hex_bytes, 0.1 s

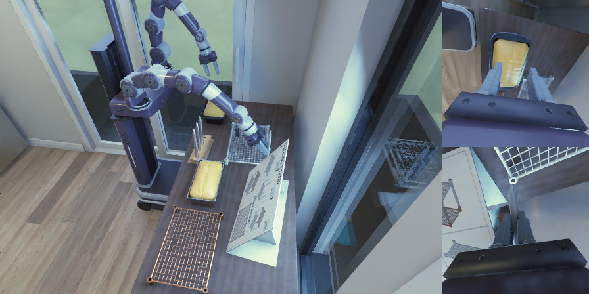R 196 862 866, 59 77 -24, 38 0 93, 14. L -64 757 1422, 27 96 -12, 95 -29 -15, 49. Base. Camera 1851, -2 69 72, 100 2 0

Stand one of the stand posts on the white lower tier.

8047F7805800800800FF18008008008008008007A9800800800
